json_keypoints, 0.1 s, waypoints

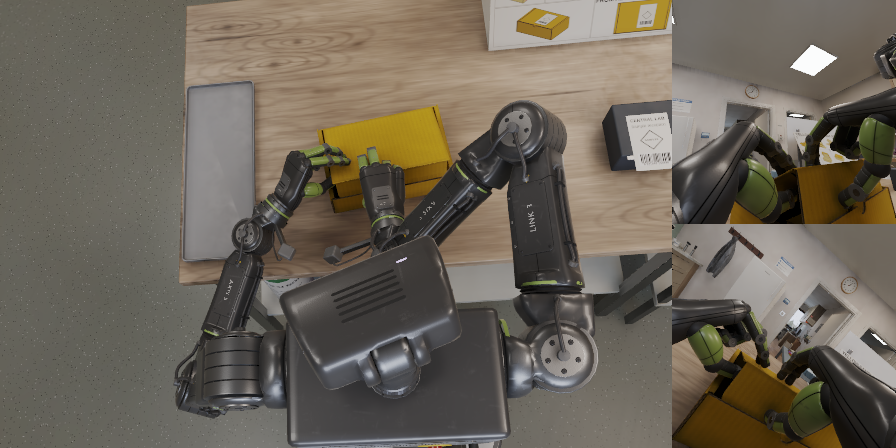R 420 25 970, 58 5 -81, 81 8 58, 42, tips 18 19 125, 24 76 125, 7 77 126, -10 40 66, -21 39 60. L 450 77 979, 40 -86 -30, -57 2 -82, 14, tips 10 -20 123, 23 -47 124, 6 -50 123, -10 -43 56, -22 -41 51. Base. Camera -87 -12 2179, 32 8 -94, -4 -99 -10
{"right": {"points": [350.0, 18.5, 1067.9, 394.4, 22.5, 952.2, 444.6, 27.4, 988.3], "thumb": [18.3, 19.5, 124.8], "index": [23.9, 76.1, 125.1], "middle": [6.9, 76.9, 125.6], "ring": [-9.9, 40.1, 66.1], "little": [-20.9, 38.7, 59.7]}, "left": {"points": [401.3, 180.7, 1015.3, 440.2, 77.3, 965.5, 459.3, 76.6, 993.4], "thumb": [9.6, -19.7, 122.7], "index": [22.6, -47.4, 124.2], "middle": [6.4, -49.5, 123.4], "ring": [-9.7, -43.2, 55.8], "little": [-21.7, -41.5, 51.1]}, "base": [0.0, 0.0, 0.000]}

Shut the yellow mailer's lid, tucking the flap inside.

{"right": {"points": [350.8, 13.7, 1068.6, 395.5, 18.1, 953.5, 442.9, 23.4, 986.8], "thumb": [17.1, 22.2, 124.7], "index": [23.7, 75.1, 125.0], "middle": [6.8, 76.1, 125.5], "ring": [-10.0, 40.1, 65.9], "little": [-20.6, 38.6, 59.8]}, "left": {"points": [402.1, 181.4, 1017.8, 433.4, 78.4, 957.0, 467.3, 77.0, 1005.6], "thumb": [15.3, -15.0, 123.8], "index": [23.1, -69.3, 124.3], "middle": [5.9, -69.5, 123.9], "ring": [-9.7, -41.0, 61.1], "little": [-21.2, -40.0, 55.8]}, "base": [0.2, 0.2, 0.000]}
